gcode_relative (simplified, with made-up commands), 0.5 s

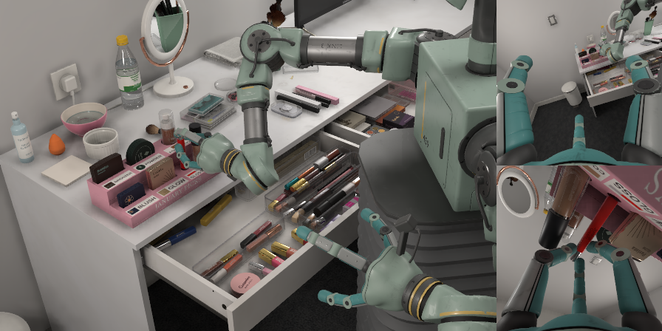R 597 -336 116, 69 -72 -1, 72 69 1, 19, tips 0 -13 148, 17 11 148, -16 10 145. L 343 266 259, 61 -79 -7, -76 -61 22, 142, tips 0 82 147, 71 -41 147, -71 -41 147. Base. Camera 482 1070 953, -2 -83 -55, -100 7 -6

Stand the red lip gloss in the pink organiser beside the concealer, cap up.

T1 G91 G1 X-0.6 Y-0.7 Z-11.7 A0.0 B0.0 C0.0 S3.9
